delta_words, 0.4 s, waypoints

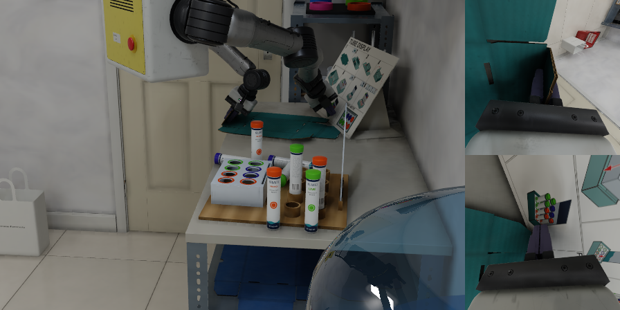R 342 617 2191, 53 75 39, 81 -59 5, 0. L -12 645 2204, -54 82 20, -77 -57 28, 4. Base. Camera 1528, 0 34 94, 100 0 0

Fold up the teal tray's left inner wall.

R right 5 down 3 near 2 tipaway 0 open 5 L left 11 near 3 tipaway 1 ccw 2 close 4 B500500500
